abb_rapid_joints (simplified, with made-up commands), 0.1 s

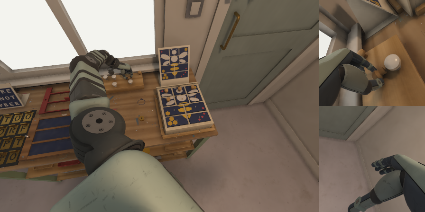R joints 153 -12 -60 123 -57 -9 -17, 430 -356 359, 0 0 -100, 100 0 0, 81, tips 13 -10 103, 18 89 104, 3 90 105, -11 90 102. L joints 68 76 59 37 1 -56 -90, 381 647 58, -5 -14 -99, -97 25 1, 7, tips 13 -26 104, 13 -55 105, 5 -37 57, -8 -34 51. Torso joints 798. Base. Head 47 58. Camera 100 52 716, 36 38 -85, 73 -69 0
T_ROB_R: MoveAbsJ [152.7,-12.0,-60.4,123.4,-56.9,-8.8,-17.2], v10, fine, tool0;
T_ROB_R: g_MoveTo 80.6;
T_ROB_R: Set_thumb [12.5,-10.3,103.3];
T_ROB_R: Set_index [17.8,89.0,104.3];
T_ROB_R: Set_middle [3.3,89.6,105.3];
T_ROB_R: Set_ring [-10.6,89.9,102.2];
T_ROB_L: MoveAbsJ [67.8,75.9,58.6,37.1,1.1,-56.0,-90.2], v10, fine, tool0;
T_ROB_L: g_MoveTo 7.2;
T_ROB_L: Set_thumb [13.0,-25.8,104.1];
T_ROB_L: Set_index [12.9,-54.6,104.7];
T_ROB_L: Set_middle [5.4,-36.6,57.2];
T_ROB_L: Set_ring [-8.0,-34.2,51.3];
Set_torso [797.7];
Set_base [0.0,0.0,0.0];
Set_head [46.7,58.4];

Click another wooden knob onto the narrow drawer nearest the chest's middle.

T_ROB_L: MoveAbsJ [68.4,75.9,58.1,37.1,1.5,-56.1,-90.3], v30, fine, tool0;
T_ROB_L: g_MoveTo 0.0;
T_ROB_L: Set_thumb [14.0,-40.8,99.1];
T_ROB_L: Set_index [14.9,-39.6,99.7];
T_ROB_L: Set_middle [5.4,-36.6,54.2];
T_ROB_L: Set_ring [-8.0,-34.2,49.3];
Set_base [0.0,0.1,0.0];
Set_head [46.7,58.3];
